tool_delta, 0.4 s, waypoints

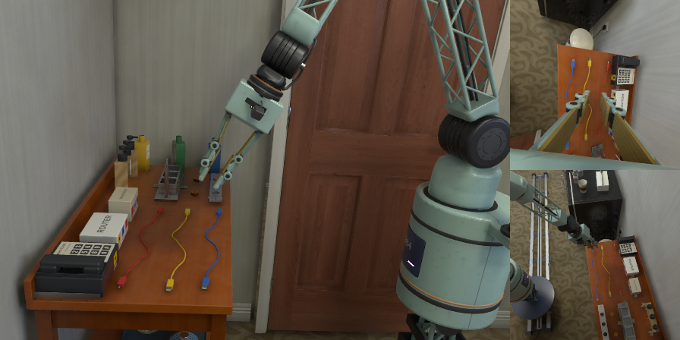R -75 396 1070, -45 89 -4, -89 -45 4, 28. Camera 652, 3 33 94, 100 -8 0

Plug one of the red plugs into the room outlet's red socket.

R390543594514453484500
